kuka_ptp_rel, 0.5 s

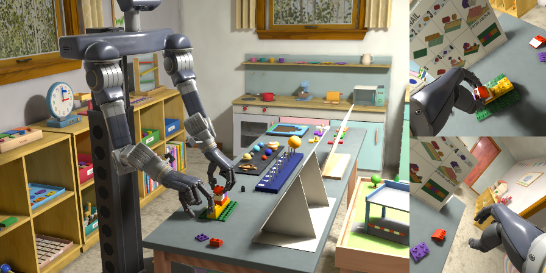R joints 7 19 28 89 35 -61 -53, 573 -343 872, 40 2 -92, 90 17 40, 45, tips 15 16 124, 24 77 125, 7 77 126, -10 40 66, -21 39 60. L joints -17 30 -40 83 -10 -92 68, 457 -65 826, -8 -6 -99, -97 -23 9, 26, tips 15 -25 124, 23 -66 125, 6 -66 125, -10 -43 56, -22 -42 51. Torso joints 590. Base. Camera 1317 -1365 1444, -56 79 -27, 82 57 -3

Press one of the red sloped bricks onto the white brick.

R: PTP_REL {A1 0.01, A2 0.17, A3 -0.03, A4 -0.27, A5 -0.09, A6 0.07, A7 -0.03}
R: GRIP(45.7)
L: PTP_REL {A1 -3.62, A2 1.18, A3 -2.84, A4 -4.94, A5 -5.66, A6 -1.44, A7 3.26}
L: GRIP(10.5)
L: SET_thumb({thumb_x 3.3, thumb_y -14.2, thumb_z -9.1})
L: SET_index({index_x -0.9, index_y 7.2, index_z -3.1})
L: SET_middle({middle_x -0.8, middle_y 7.4, middle_z -3.3})
